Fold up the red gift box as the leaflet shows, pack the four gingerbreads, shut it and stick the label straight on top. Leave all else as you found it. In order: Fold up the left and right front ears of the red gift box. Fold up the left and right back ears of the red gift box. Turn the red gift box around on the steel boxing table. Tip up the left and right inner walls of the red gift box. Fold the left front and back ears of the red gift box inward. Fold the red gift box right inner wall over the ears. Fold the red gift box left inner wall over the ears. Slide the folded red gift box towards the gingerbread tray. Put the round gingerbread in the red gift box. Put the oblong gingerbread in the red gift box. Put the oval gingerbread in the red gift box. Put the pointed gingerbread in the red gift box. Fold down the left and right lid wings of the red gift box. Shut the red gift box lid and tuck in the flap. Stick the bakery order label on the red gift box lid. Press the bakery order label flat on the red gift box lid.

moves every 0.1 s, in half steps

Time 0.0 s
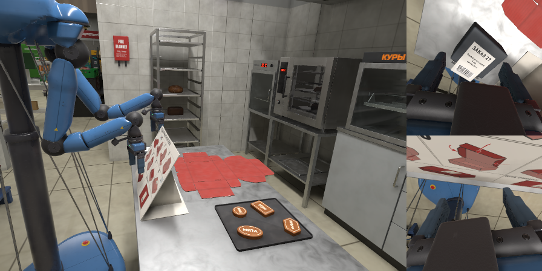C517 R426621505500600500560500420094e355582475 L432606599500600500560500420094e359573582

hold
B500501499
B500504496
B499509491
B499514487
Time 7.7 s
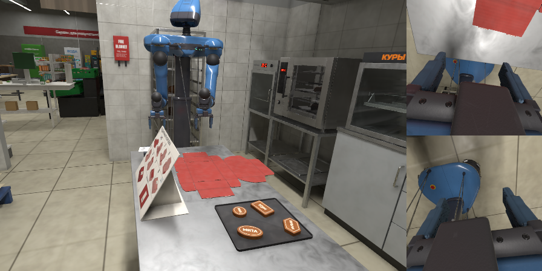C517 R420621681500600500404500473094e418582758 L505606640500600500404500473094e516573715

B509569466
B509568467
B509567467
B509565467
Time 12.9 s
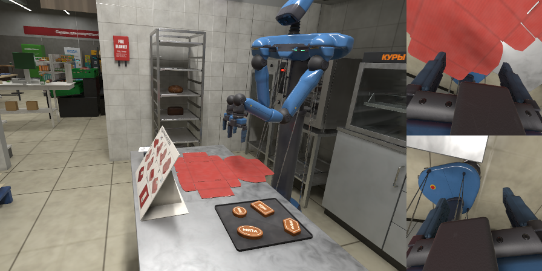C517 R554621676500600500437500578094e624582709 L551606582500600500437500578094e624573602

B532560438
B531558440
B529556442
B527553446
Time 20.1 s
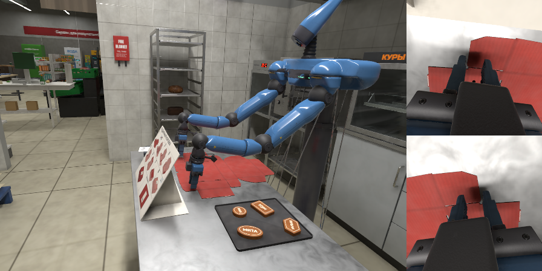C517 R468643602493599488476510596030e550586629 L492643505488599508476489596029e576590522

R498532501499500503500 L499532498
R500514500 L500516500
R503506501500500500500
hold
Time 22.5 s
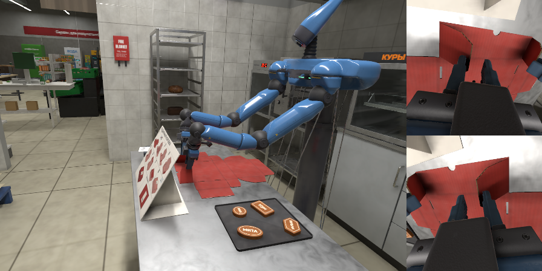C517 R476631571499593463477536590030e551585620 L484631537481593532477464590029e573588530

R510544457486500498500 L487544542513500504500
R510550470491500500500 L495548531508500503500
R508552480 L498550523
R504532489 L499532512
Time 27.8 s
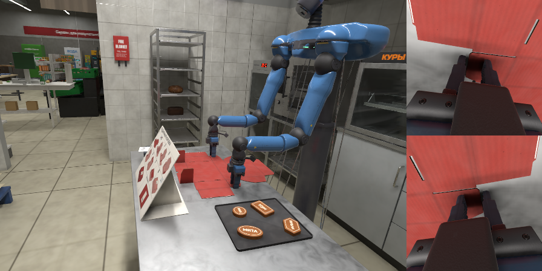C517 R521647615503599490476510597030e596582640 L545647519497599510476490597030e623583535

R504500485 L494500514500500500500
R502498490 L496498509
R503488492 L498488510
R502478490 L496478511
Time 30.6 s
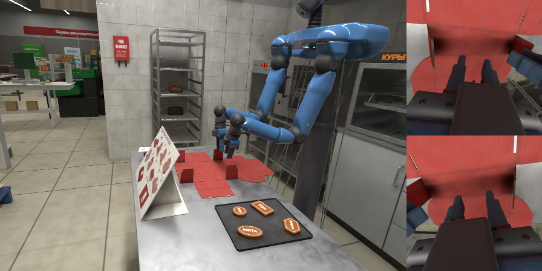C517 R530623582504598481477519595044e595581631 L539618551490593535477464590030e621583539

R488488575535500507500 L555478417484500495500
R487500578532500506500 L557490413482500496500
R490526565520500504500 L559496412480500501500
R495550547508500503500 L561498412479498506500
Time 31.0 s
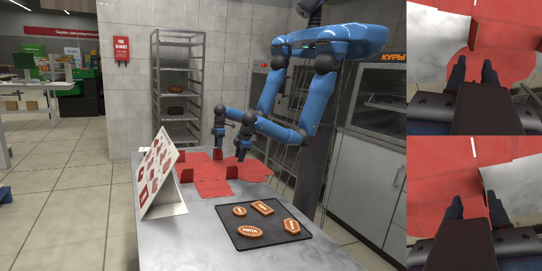C517 R527626596500600499476501597045e596581633 L552617532490597522477476594030e630585537

R499560525503500501500 L561498412479498506500
R499556507 L562496413479498502500
R500536500 L561496412478498500500
L560498410477498498500
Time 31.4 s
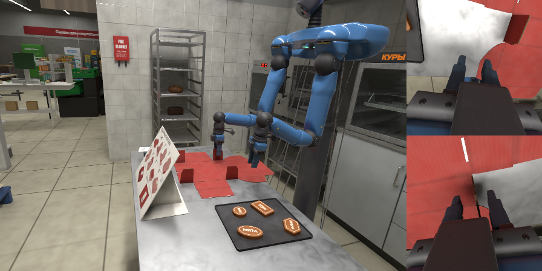C517 R527636598500600500476500597045e598582634 L565616513488599507476490597030e640586539

L560498410478500495500
L556496419480500492500
L535498449487500493500
L513498482
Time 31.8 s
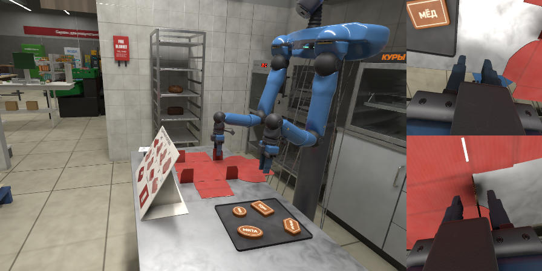C517 R527636598500600500476500597045e598582634 L574616500492600496476502597030e644586540

hold
hold
R500500500500500500460
R500500500500500500460
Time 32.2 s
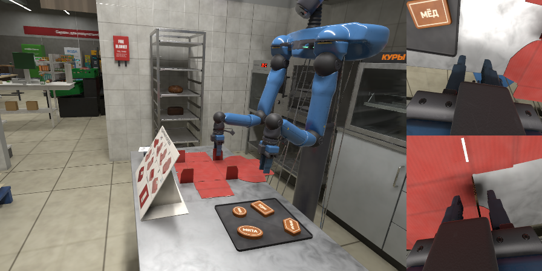C517 R527636598500600500476500597045e598582634 L574616500492600496476502597030e644586540

R500498500500500500460
R500498500500500500460
R500500500500500500472
hold
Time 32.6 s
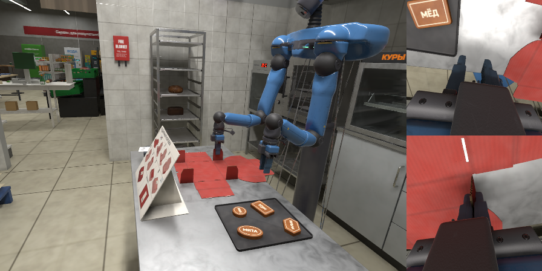C517 R527636598500600500476500597007e598582634 L575616500492600496476502597030e644586540

hold
hold
R497500504500498500500
R482498522500484500500
R464496540500468500500
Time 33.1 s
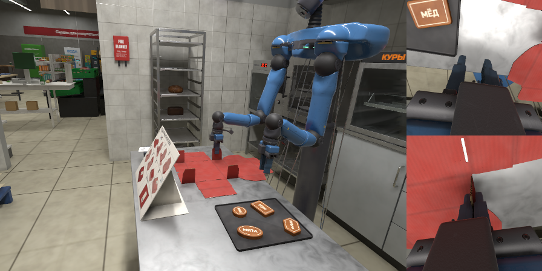C517 R524635602500600500468500595007e597582635 L575616500492600496476502597030e644586540

R456496546500462500500
R454498543501464502500
R456498538501464502500
R459498534501462502500
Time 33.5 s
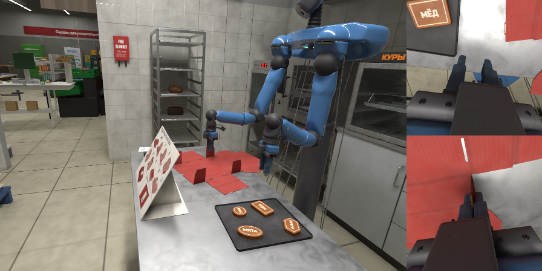C517 R514635610500600500442500581007e591580636 L574616500492600496476502597030e644586540

R465498529500462500500
R468498525500462500500
R474500520501464502500
R479498515501464502500
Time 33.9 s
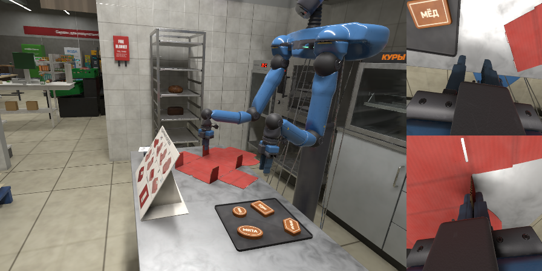C517 R508635615500600500421500561007e585578636 L574616500492600496476502597030e644586540

R486498512500462500500
R488498508500462500500
R492500502501464502500
R494500496501464502500
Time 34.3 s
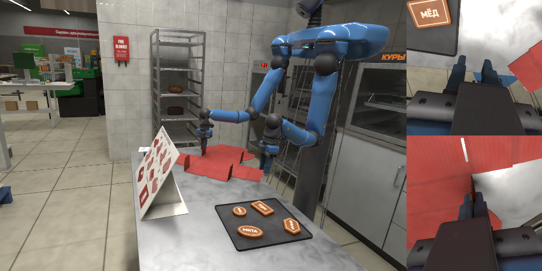C517 R505635617500600500407500536007e583577636 L575616500492600496476502597030e644586540

R493498490500462500500
R490498485500462500500
R485498479500464500500
R480498474500464500500
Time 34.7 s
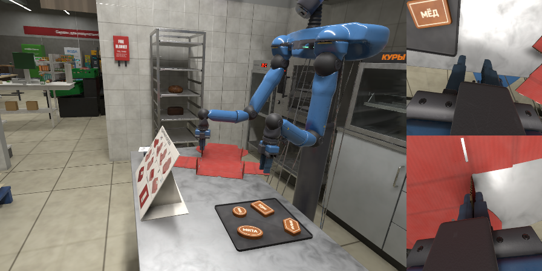C517 R502635613500600500400500507007e580575635 L575616500492600496476502597030e644586540

R475500468500464500500
R470500461500462500500
R467498456500462500500
R467498452501462502500
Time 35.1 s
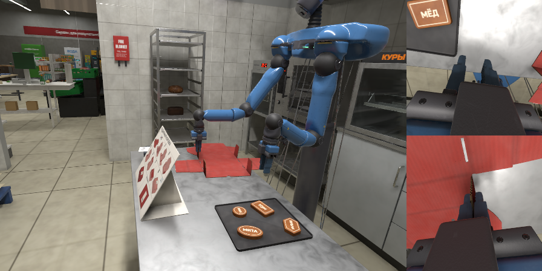C517 R496635604501600500403501478007e572570630 L575616500492600496476502597030e644586540

R470498448499464503500
R476498447498464501500
R485496447500462500500
R496498446500462500500
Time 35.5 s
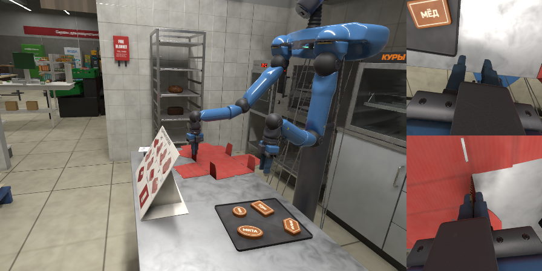C517 R491635592500600500413500450007e564562623 L574616500492600496476502597030e644586540

R509498446500464500500
R522498446500464500500
R535498449498462501500
R547500450498462501500
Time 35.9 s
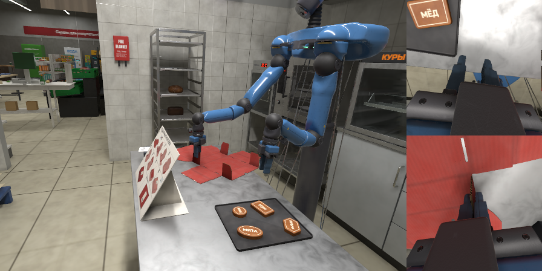C517 R497635580500600500431500427007e566561617 L574616500492600496476502597030e644586540

R558500451500464500500
R564498450500464500500
R567500451500464500500
R567500451500464500500
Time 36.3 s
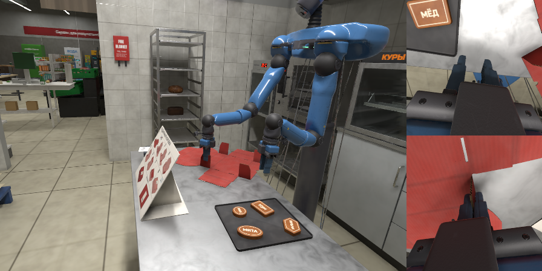C517 R511635569500600500454500411007e575567615 L575616500492600496476502597030e644586540

R569500450500464500500
R568500448499462498500
R564500448499462498500
R560500446500464500500
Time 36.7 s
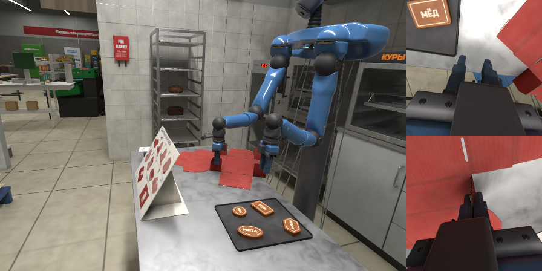C517 R526635558500600500482500402007e584571612 L575616500492600496476502597030e644586540

R557498445500464500500
R556498446500462500500
R554500446500462500500
R553500449499462498500
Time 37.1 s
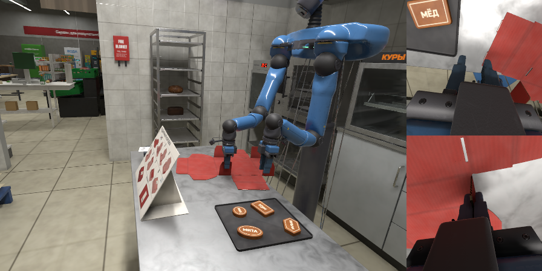C517 R538635546500600501511501401007e589571608 L575616500492600496476502597030e644586540

R550498453499462498500
R547498456500466500500
R529500472498480501500
R509500491
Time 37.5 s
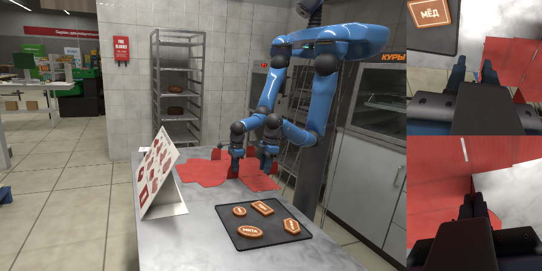C517 R546635538500600500531500405007e592570604 L575616500492600496476502597030e644586540

hold
R499498503500500500500
hold
R500500500
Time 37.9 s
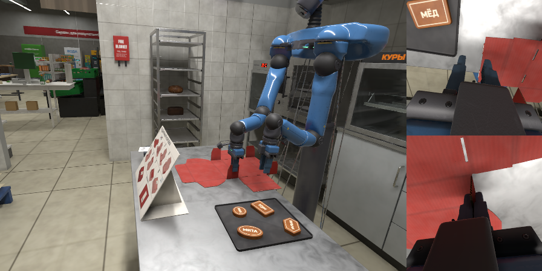C517 R546635539500600500531500405007e592570604 L574616500492600496476502597030e644586540

hold
R498498501 B499500500
R493498504 B498501501
R490500507 B496503502
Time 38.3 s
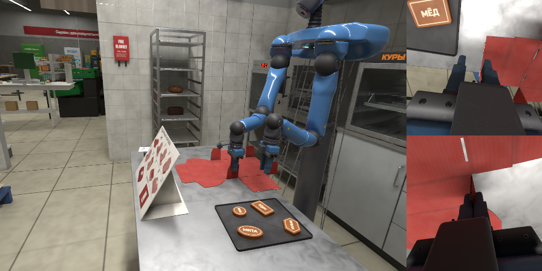C517 R546635539500600500531500405007e592570604 L575616499492600496476502597030e644586540

R487500509 B495504503
R485498510500502500500 B494504503
R481498512 B492505504
R477500516500502500500 B491506505
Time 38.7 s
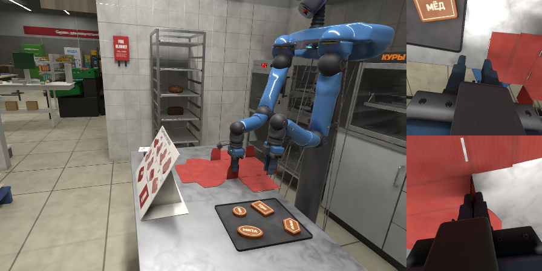C517 R546635539500600500531500405007e593570603 L580616497492600496475502597030e648586539

R473498518 B490506505
R471498519500502500500 B489507506
R470498520500504500500 B488508506
R470498520 B488508506
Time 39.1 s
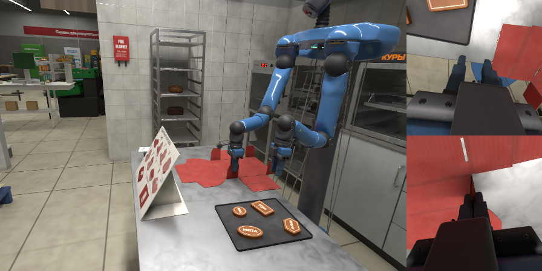C517 R546635539500600500531500405007e596569601 L587616494492600495473502596030e654586537

R468500521501502502500 B487508507
R466500521501504502500 B486508507
R466498521500504500500 B486509507
R465498524 B487509507
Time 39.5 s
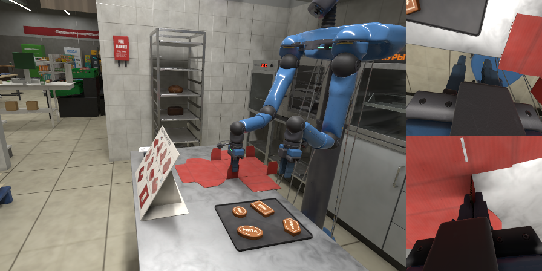C517 R546635539500600500531500405007e599568598 L596616490492600495471502596030e662586534

R467498523500502500500 B487508507
R468498521500504500500 B487508507
R468500521 B488508507
R470500520500502500500 B489507506
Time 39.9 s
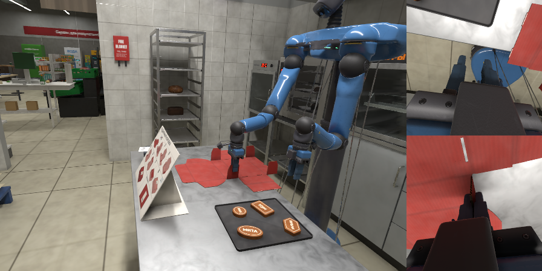C517 R546635539500600500531500405007e601567596 L605616487492600495469502595030e670586532

R472498516500502500500 B489507505
R475498517500502500500 B490507505
R479500515 B492506505
R481500512500502500500 B493504504
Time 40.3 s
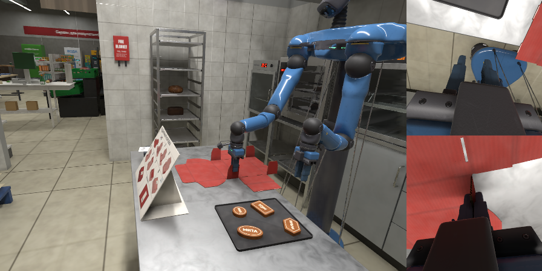C517 R546635539500600500531500405007e603565594 L611616484493600495468502595030e676586531

R484500508 B494503503
R488498508500502500500 B495503502
R492498506 B497502502
R495500503
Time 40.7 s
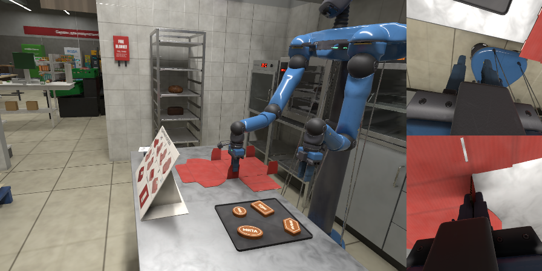C517 R546635539500600500531500405007e604565593 L614616483493600495467502594030e679586530

hold
hold
hold
hold
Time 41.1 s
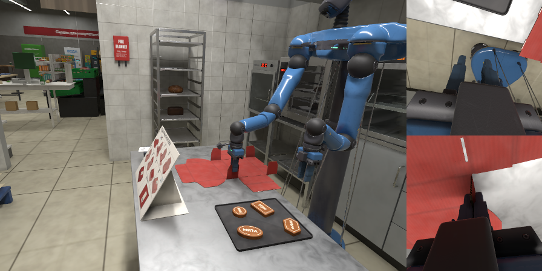C517 R546635539500600500531500405007e603564593 L614616483493600495467502594030e679586530

R503498501
hold
hold
hold
R479500493
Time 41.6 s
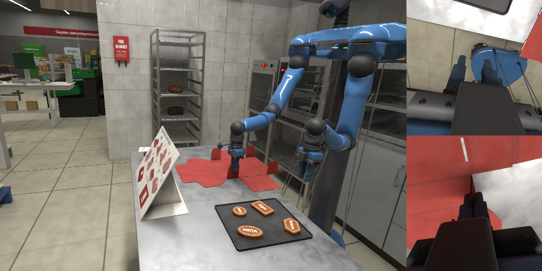C517 R546635539500600500531500405007e604565593 L614616483493600495467502594030e679586530

R461500488500498500519
R470496490
hold
hold
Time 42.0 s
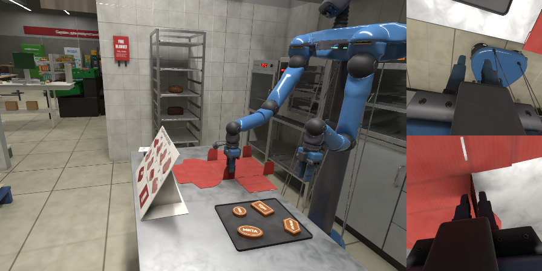C517 R541635537500600500532500405025e598559589 L614616483493600495467502594030e679586530

R502500504
R501500502
R500492500
R500454500
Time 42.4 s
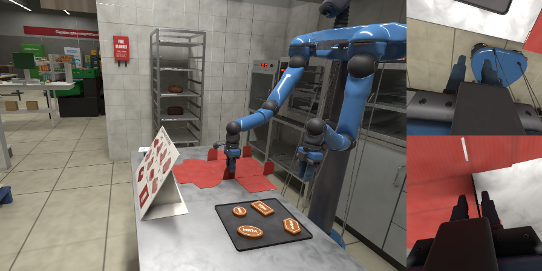C517 R541634537500600500532500405026e598559590 L614616483493600495467502594030e679586530

R500420500500508500500
R500438500500546500500
R501478502500584500500
R500498500500602500500
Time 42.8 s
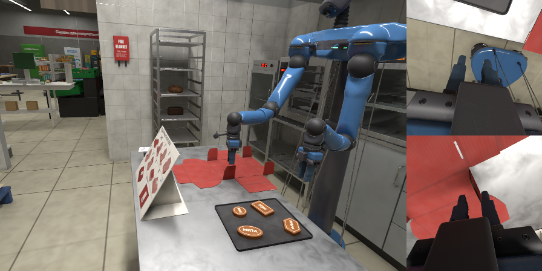C517 R541623537500600500499500400026e600561591 L614616483493600495467502594030e679586530

R500500500499606498500
R500500500499606498500
R500500500502606499500
R500500500502606499500
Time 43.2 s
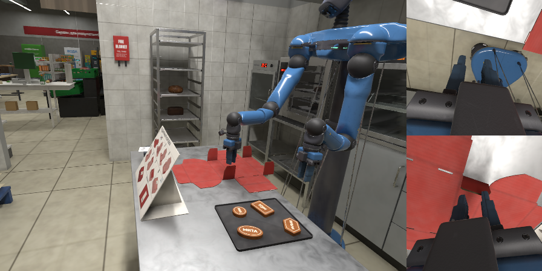C517 R541623537500600500426500432026e600561591 L614616483493600495467502594030e679586530

R500498500500604500500
R500498500500604500500
R502500508500602500513
R504500545500576500500
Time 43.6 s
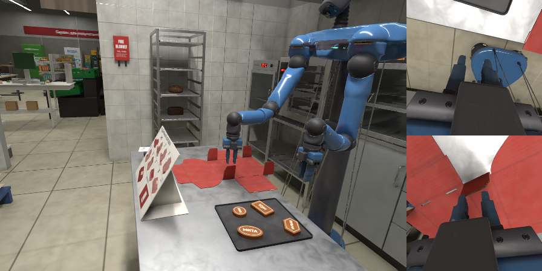C517 R541623537500600500400500505026e600561591 L614616483493600495467502594030e679586530

R506500584499546498526
R507498604499534498500
R507498608499532498527
R508500606499532498500
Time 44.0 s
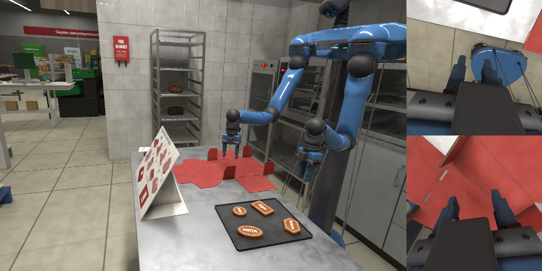C517 R542623558501600499407501536065e606572605 L614616483493600495467502594030e679586530

R507500604500530500513
R507500604502530499500
R507500604501532497513 L496500504500500500520
R507498604499532498500 L475506535502500499500
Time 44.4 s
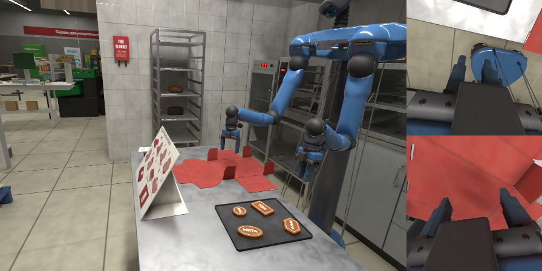C517 R543623581501600498418502558091e613578617 L613616484493600495467502594030e679586530

R507498604500532500504 L451510567502500499540
R508500606502532499500 L441512579504502498500
R507500604501532497500 L439512580505502497540
R507500604499532498500 L439514580505500497533
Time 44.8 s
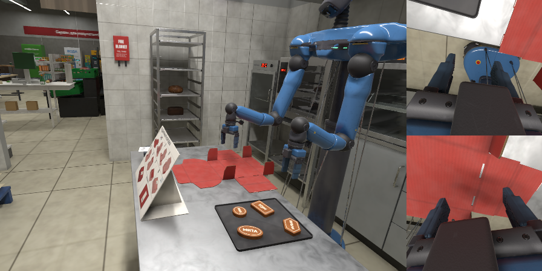C517 R545622605501600497435503576094e619581626 L601618500494600497468501595071e675586529

R506500602500530500500 L439514580505500497523
R507498604502532499500 L436516579505502497500
R503504601501532497500 L438522573505502497500
R492530582499532498500 L441544552505502497500
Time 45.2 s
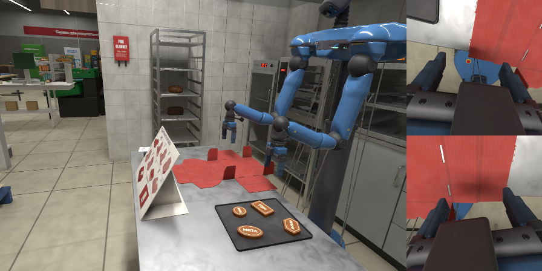C517 R546623627501600496456504590094e623583632 L588623517497600500468499595094e666585528

R478558555502530499500 L444568526
R470578524502518499500 L455584504504500500500
R469588500 L470590495504500500500
R480580492 L485576492
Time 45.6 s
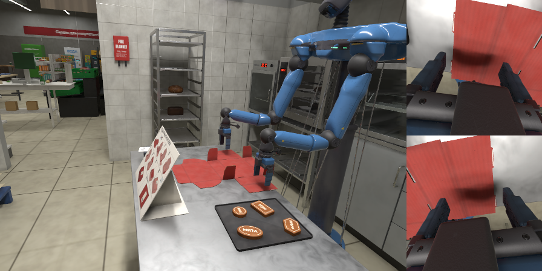C517 R540639634502600496469505595094e619582634 L578640520499600503469497595094e658583528

R495560494 L496552496
R499532498 L500524500
hold
L503504501
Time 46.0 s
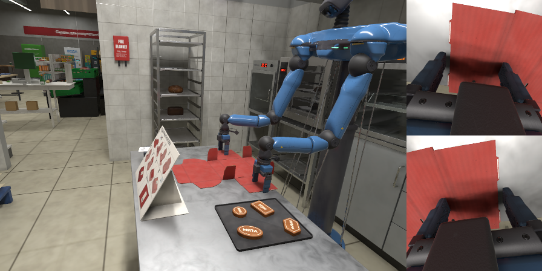C517 R540647634501600496469504595094e618581634 L578647519498600503469496595094e657583528

R500504500 L500504500
R501504497
R504502491 L497502508
R509500487 L496500513
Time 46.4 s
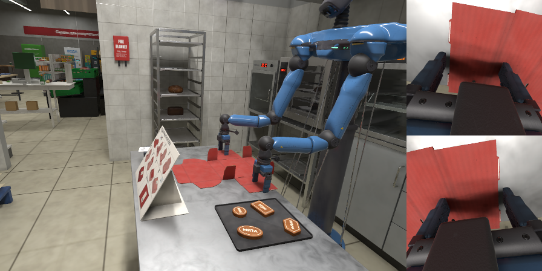C517 R540647633501600497469503595094e619582634 L577647520499600503469497595094e657583528

R508500485 L496500513
R504498489 L497498508
R504490491 L497490508
R504480489 L496480509
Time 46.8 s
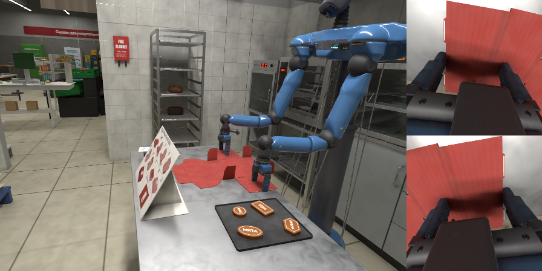C517 R541646632501600497469503595094e620582633 L577646521499600502469497595094e657583528

R505472484497500499500 L496470513
R507466479 L494464519
R511462472 L491458527
R513462467 L487456533
